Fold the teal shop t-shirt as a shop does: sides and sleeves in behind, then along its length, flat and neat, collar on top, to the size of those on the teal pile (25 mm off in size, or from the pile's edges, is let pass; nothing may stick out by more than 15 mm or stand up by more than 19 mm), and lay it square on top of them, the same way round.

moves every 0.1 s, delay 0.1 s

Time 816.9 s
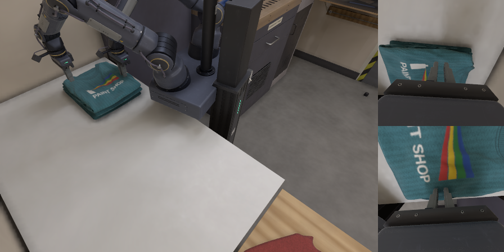C549 R414674489500600500428500569014e460559519 L359662463500600500427500569014e410557424

R502502501
R502502501
R502503501
R503502501
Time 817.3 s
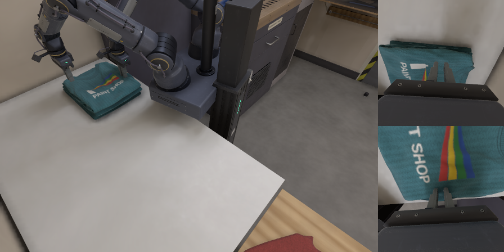C549 R415675489500600500428500569014e460559519 L359662463500600500427500569014e410557425

R503502502
R503502502
R503502502
R503502503
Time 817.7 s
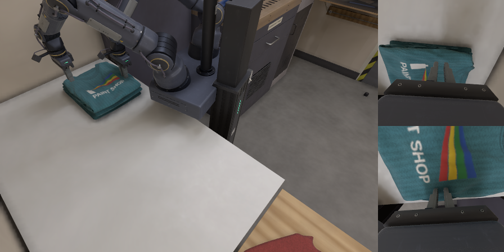C549 R415676490500600500428500569014e459559519 L359662463500600500427500569014e410557425

R503502503
R504502503
R504501503
R503501503
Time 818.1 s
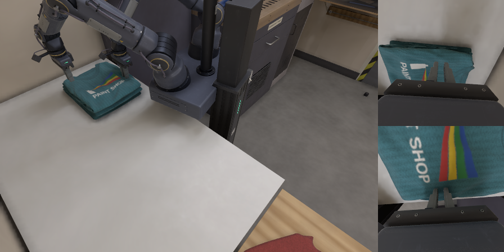C549 R416677491500600500428500569014e459559519 L359662463500600500427500569014e410557425

hold
R502500501
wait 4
R501496500
R502493500
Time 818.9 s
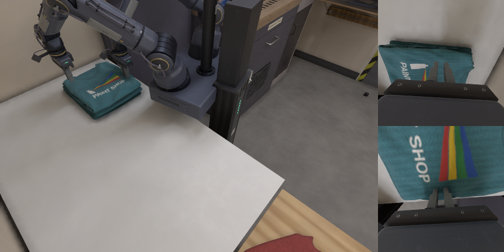C549 R417678491500600500428500569014e459559520 L359662463500600500427500569014e410557425

R502491500
R502491500
R501491500
R502492501
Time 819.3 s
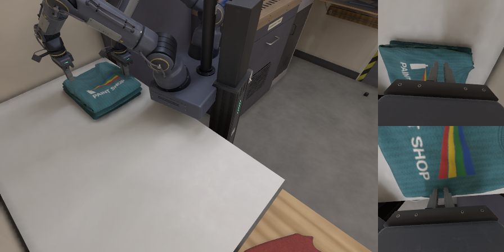C549 R417674491500600500428500569014e461557520 L359662463500600500427500569014e410557425

R503493503498500502500
R506493505495500505500
R508494507491499508500
R510495508489499510500
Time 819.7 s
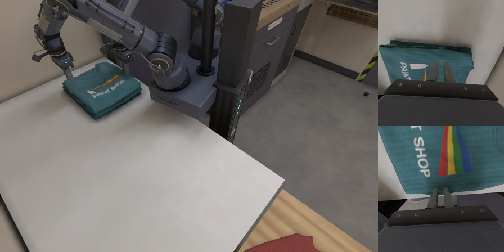C549 R418672492497600497428500569014e463554523 L359662463500600500427500569014e410557425

R510497509488500511500
R510499508488500511500
R510504508488500511500
R510508508488500511500
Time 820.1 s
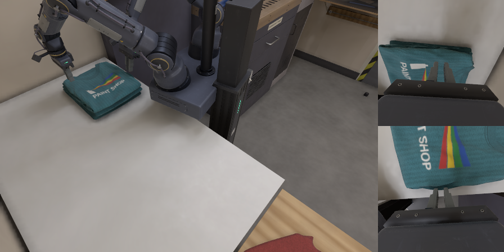C549 R422671495481596480427500568014e469550534 L359662463500600500427500569014e410557425

R508510506489500510500
R506510504491500508500
R504509502493500506500
R502507501495500504500
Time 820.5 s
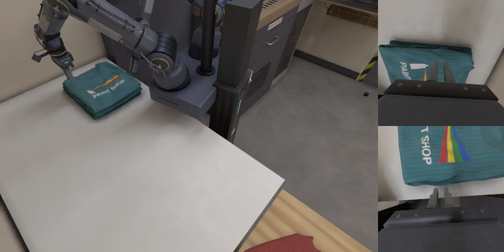C549 R425675498468588466427500569014e468553544 L359662463500600500427500569014e410557424

R501506500497500503500
R501506499498500503500
R500505499
R500503500
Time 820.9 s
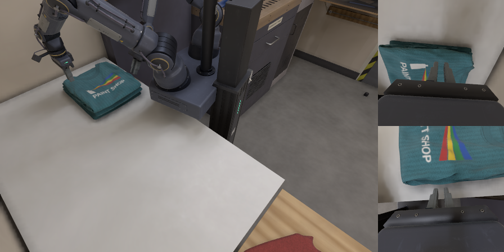C549 R425678498463585461427500568014e466557547 L359662463500600500427500569014e410557424

hold
R501500501
hold
hold
R501499500499500500500
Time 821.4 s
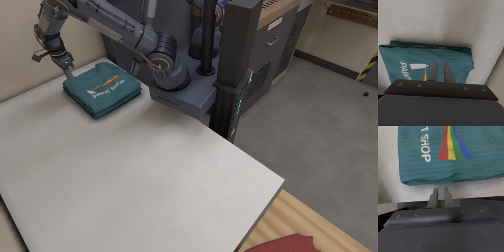C549 R424679498463584461427500569014e465558547 L359662463500600500427500569014e410557424

R501497499
R500496499499501501500
R500496498
R499497497
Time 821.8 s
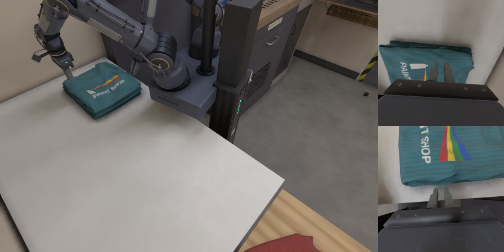C549 R424678498462584460428500569014e466558547 L359662463500600500427500569014e410557424

R499498497
R498500497
R498500497
R498500497
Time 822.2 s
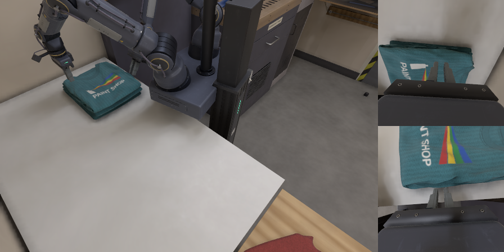C549 R423678496462584460428500569014e465557546 L359662463500600500427500569014e410557424

R499499497
R498500497
R498500497
R498500497
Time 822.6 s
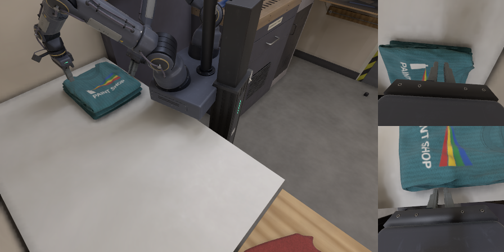C549 R422678495462584460428500569014e465558545 L359662463500600500427500569014e410557424

R498500497
R498500497
R499501497
R499501497
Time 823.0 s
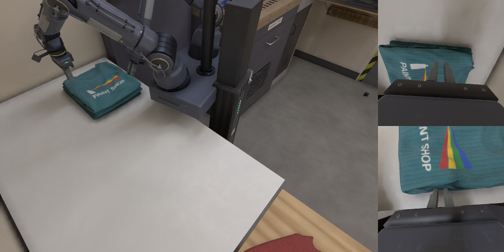C549 R420678493462584460428500569014e464558544 L359662463500600500427500569014e410557424

R499501498
R499500498
R499500499
R500500499
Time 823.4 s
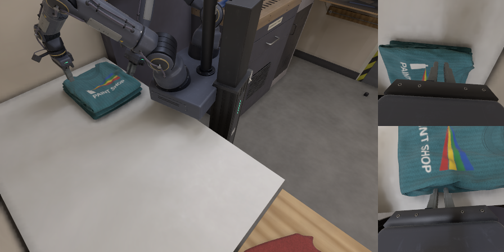C549 R419679492462584460428500569014e463559543 L359662463500600500427500569014e410557424

hold
R501500500
hold
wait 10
R503499501
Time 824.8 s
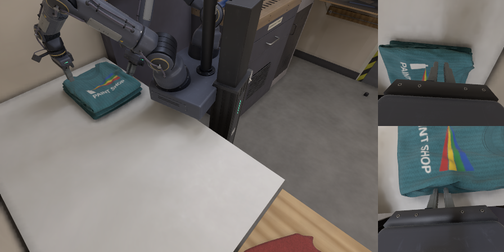C549 R419679492462584460428500569014e463559543 L359662463500600500427500569014e410557424

R504499503
R505498505
R505497505
R505496504501500499500
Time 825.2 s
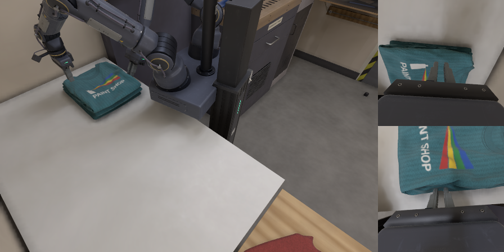C549 R420678494462584460428500569014e463559543 L359662463500600500427500569014e410557424

R505496504
R504495503502500499500
R504493502502500498500
R503490501504500496500
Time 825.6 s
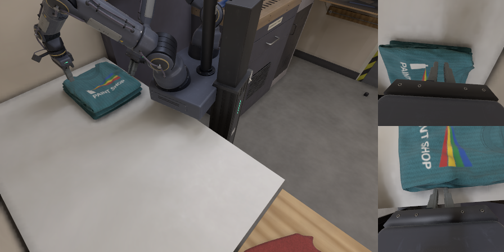C549 R422677495464585462428500569014e465557544 L359662463500600500427500569014e410557424

R503488502507500494500
R503487502509499492500
R504486502510500490500
R504486501510500491500
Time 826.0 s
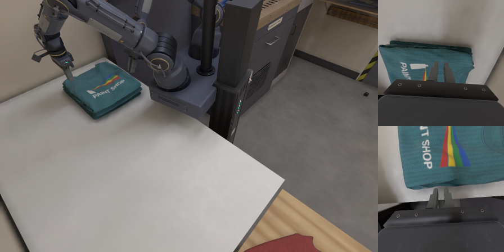C549 R423672496473592471427500569014e469551540 L359662463500600500427500569014e410557424

R504487500509500492500
R503489497508500492500
R502491493508500493500
R501492489507500494500
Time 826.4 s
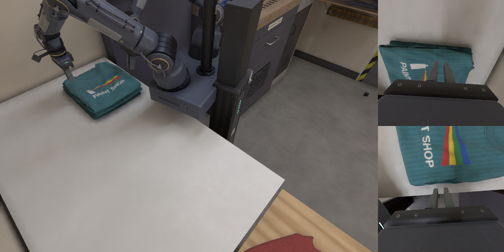C549 R424667495485597483428500569014e471547534 L359662463500600500427500569014e410557424

R500492487507500494500
R500492486506500494500
R499493484505500495500
R499494484505500496500
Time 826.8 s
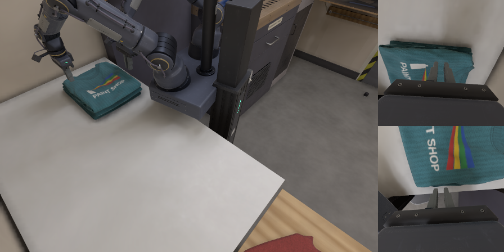C549 R423664489494600493428500569014e471547525 L359662463500600500427500569014e410557424

R499495484505500496500
R499496485504500496500
R499497488503500497500
R500498493
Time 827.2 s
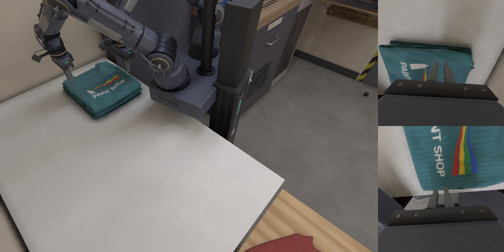C549 R422662482500600499428500569014e469549518 L359662463500600500427500569014e410557425

hold
hold
R497500504 L506499496
R492499509 L510499492
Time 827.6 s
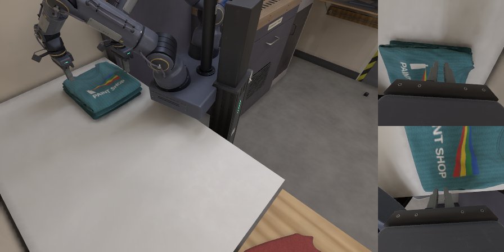C549 R422662481500600500428500569014e468550516 L360662463500600500427500569014e410557425

R488499513 L513499489
R486499515 L515499487
R484500516 L517499485
R482500517 L518498484
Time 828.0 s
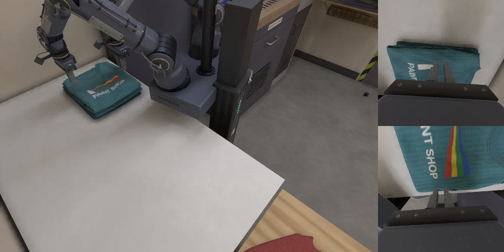C549 R416662487500600500428500569014e466552519 L365662458500600500427500569014e413554422

R482499518 L519498484
R482499518 L519499484
R482500519 L519499484
R483500518 L519499484
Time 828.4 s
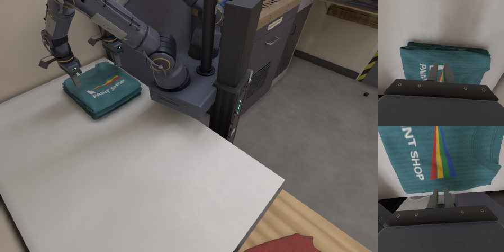C549 R408662494501600500428500569014e463555524 L372662451500600500427500569014e418550418

R484499516 L518499485
R485499515 L516499486
R487499513 L514499488
R490499511 L512499491
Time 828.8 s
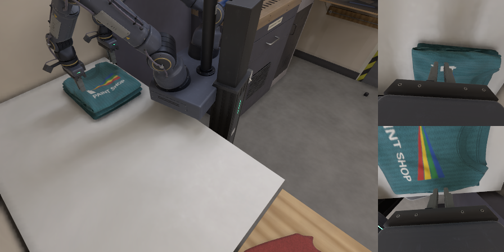C549 R401662501501600500427500569014e460559527 L379662444500600500427500569014e424546414

R495499507 L508499495
R499499502
hold
L501499500
R502500500499500501505 L501499501500501500503
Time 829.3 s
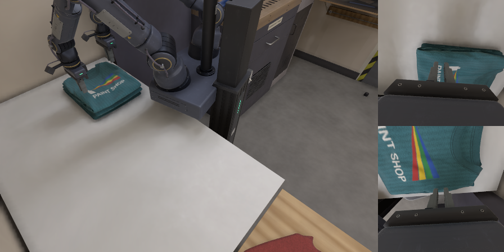C549 R398662503500600500428500569014e459560529 L381662442500600500427500569014e426545413

R506501500498500502500 L502499503
R511502500496500504510 L504499505501500499505
R514503499495500505500 L506499507
R515503499494500505513 L506499508501500499508
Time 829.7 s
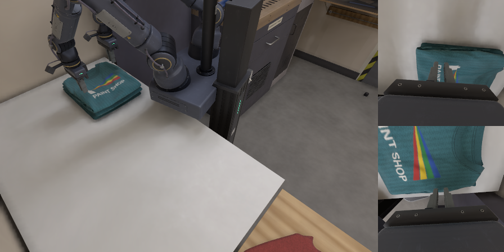C549 R400662503497600497428500569016e461558530 L382662443501600501428500569014e426545413

R515504499494500506500 L506499510502500499500
R516505499494500506504 L506499510502500498504
R516506499494500506500 L506500510502500498500
R516506499493500506500 L507500510502500498503
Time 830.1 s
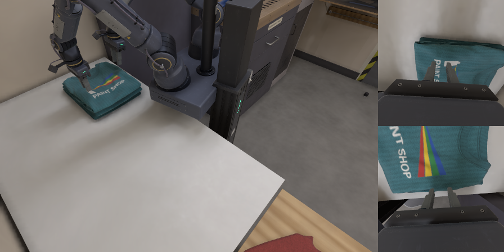C549 R406665503489599489428500569033e465554535 L384662447503600503428500569026e425545414

R517507499493500506500 L507499511502500498500
R517507499493500506500 L507499512502500498500
R517509499493500506500 L508500512503500498500
R517511499493500507500 L508500512503500498504
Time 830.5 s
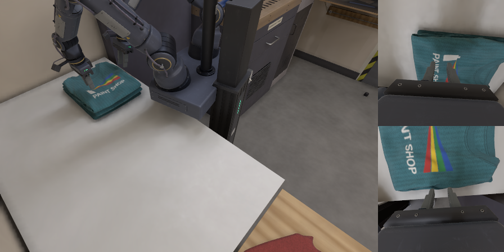C549 R413668502480596479428500569033e468552541 L386662452506600506428500569029e424546414

R517512499493500507500 L508500512502500498500
R516512498493500506500 L508500512502500498500
R513511498494500505500 L508500512503500497500
R510511498495499505500 L508500513503501497500
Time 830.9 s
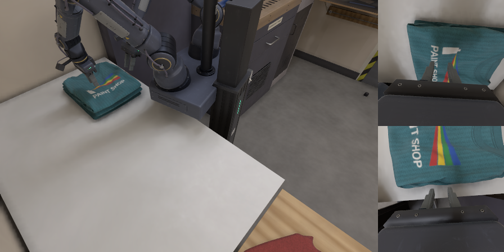C549 R419673501471591470428500569033e469553546 L389662457509599509428500569033e423546415

R507511498496499504500 L508500513503500498500
R504510498497500502500 L508501514503500498500
R502509498 L509501514503500497500
R501507498499500501500 L509502514503500497500
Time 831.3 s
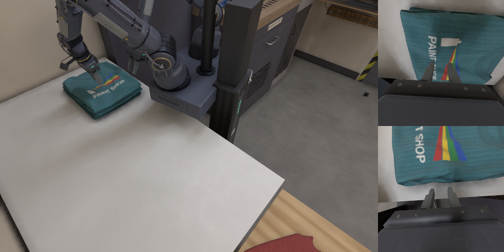C549 R422678500466587464427500569033e466557548 L392663462513598514428500569033e422548415

R500504498 L509502514504500497500
R500501498 L509502514504500497500
R498500497 L508502513503500497500
R497500496 L508502512503500497500
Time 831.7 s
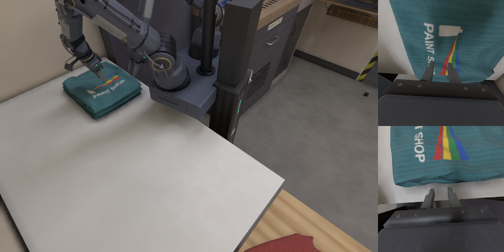C549 R422680499465586463427500569033e464559548 L396664468518597519428500569033e419550416

R497499495 L508502512503500498500
R497499495 L507502511502500498500
R497499496 L506502510502500498500
R497499496 L505501509502500498500
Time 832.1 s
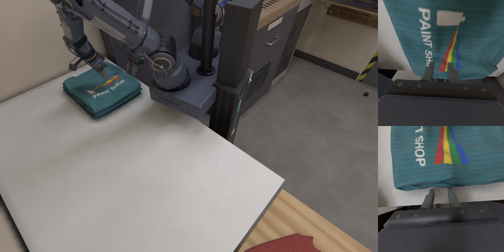C549 R420680497466586463427500569033e463560546 L399665473522595522428500569033e417552417

R497499496 L505501507502500499500
R498500497 L505501506502500499500
R499500497 L505501505
R499499497 L504500505501500499500
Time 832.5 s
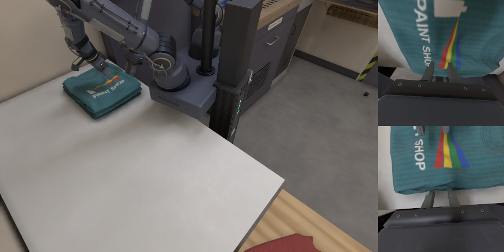C549 R418680496466586463427500569033e463560545 L400666476524594525428500569033e415553417

R498499497 L503500505
R498499498 L503500504
R499500498 L503500503501500499500
R500500498 L503500502
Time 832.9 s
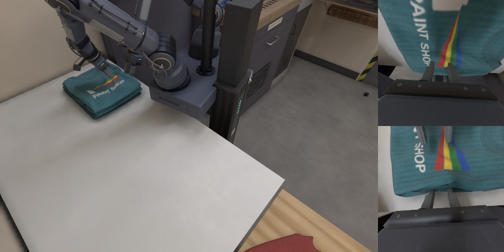C549 R417680494466586463427500569033e462560544 L401666478525593526428500569033e414554418

R500499498 L502500502
R500499499 L502500502
hold
hold
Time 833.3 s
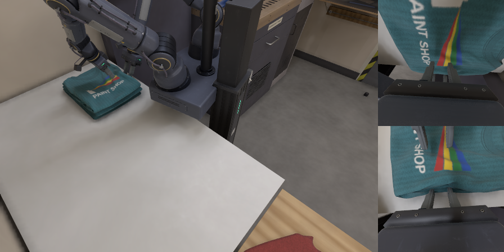C549 R416680494466586463427500569033e462560543 L402667479526593527428500569033e414554418

hold
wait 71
L505499504
L509499508501500500500
L511500511
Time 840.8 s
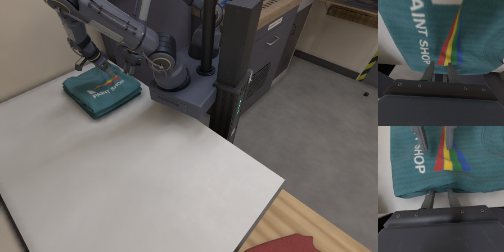C549 R416680494466586463427500569033e462560543 L403667480526593527428500569033e414554418

L511500512501499499500
L511501512
L511502512
L511502511
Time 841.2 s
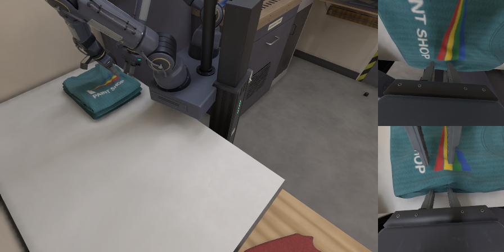C549 R416680494466586463427500569033e462560543 L407667485527592528427500569033e413555420

L510502509501500500500
L509504508
L508507507
L505508505
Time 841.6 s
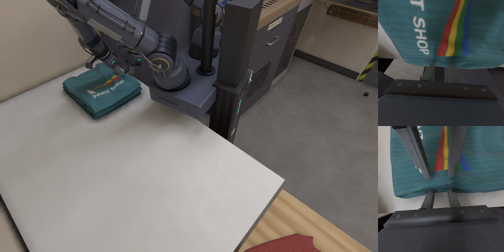C549 R416680494466586463427500569033e462560543 L411669488527592529427500569033e411555423

L504509503
L502509502
L501508501
L500507499
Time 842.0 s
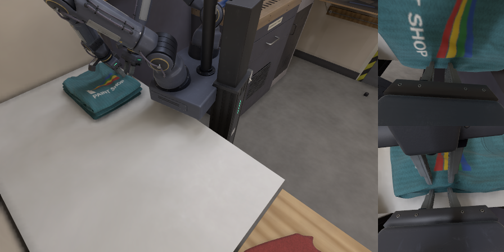C549 R416680494466586463427500569033e462560543 L412673490527592529428500569033e409558426

L500507499
L500506498
L499505498
hold
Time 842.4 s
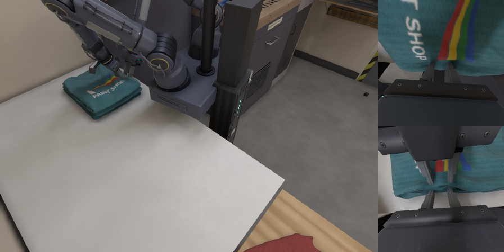C549 R416680494466586463427500569033e462560543 L411676489527592529427500569033e407560426

hold
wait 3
L502501500499500500500
L502502500
L502503501
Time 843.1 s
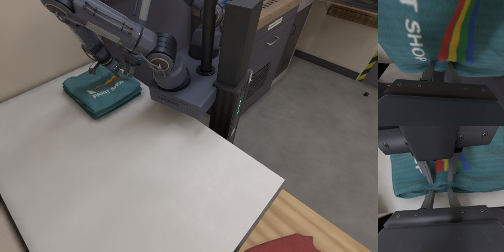C549 R416680494466586463427500569033e462560543 L411677489527592528427500569033e407560426

hold
hold
L501502500
hold
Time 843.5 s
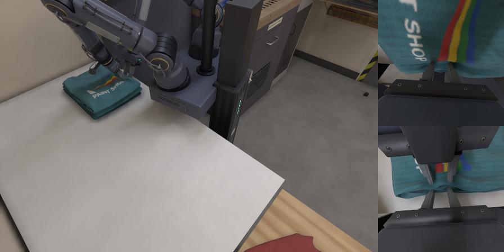C549 R416680494466586463427500569033e462560543 L411677489527592528428500569033e406561427

L502502501
hold
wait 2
L502499500
L502496500
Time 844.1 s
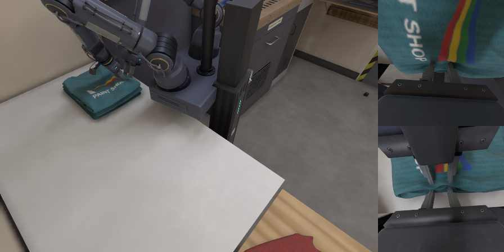C549 R416680494466586463427500569033e462560543 L411678489527592528428500569033e406561427

L501493500
L501491500
L500491499
L499490498498500502500
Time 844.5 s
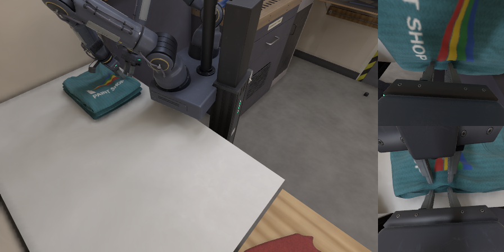C549 R416680494466586463427500569033e462560543 L411675489527592528428500569033e408559426

L496490496496500504500
L495492494493500506500
L494497492492500508500
L493501492492500508500
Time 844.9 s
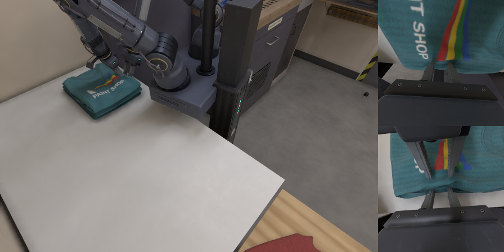C549 R416680494466586463427500569033e462560543 L409672487521595521427500569033e411554428

L494504493493500506500
L495506494495500505500
L497507496497500503500
L499508497
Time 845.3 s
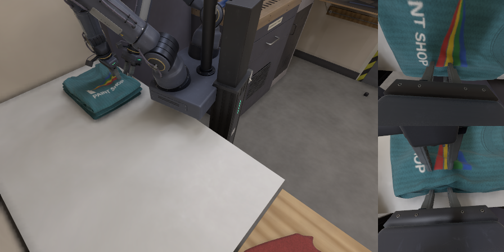C549 R416680494466586463427500569033e462560543 L406674484512598513427500569033e414551435

L500508498
L500507498
L500507499
L501506499
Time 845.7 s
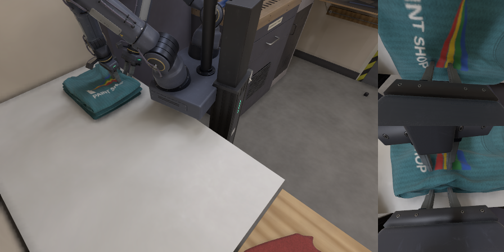C549 R416680494466586463427500569033e462560543 L406677483512598512427500569033e412553436

L501504500
hold
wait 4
L500501499
hold
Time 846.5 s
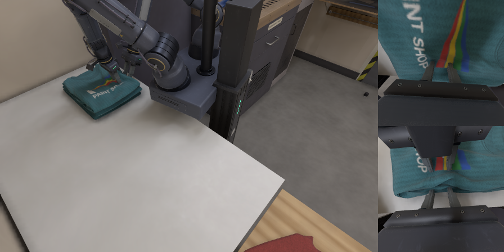C549 R416680494466586463427500569033e462560543 L406678483512598512427500569033e411554437

hold
L501502499
hold
L500502500500501501500
hold
L501502499
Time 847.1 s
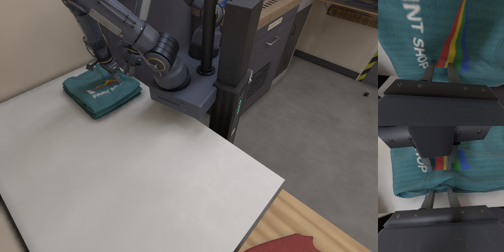C549 R416680494466586463427500569033e462560543 L406679483512599512428500569033e411554437

hold
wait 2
L500498499
L500495499
L500492499
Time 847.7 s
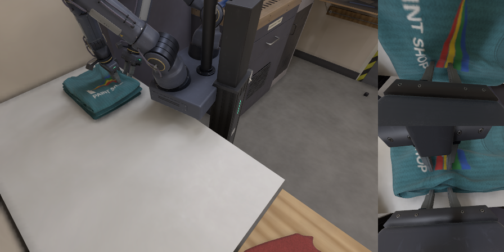C549 R416680494466586463427500569033e462560543 L405678483512599512428500569033e411554437

L501489499500499500500
L500489499
L499490498500500501500
L497491496499500502500
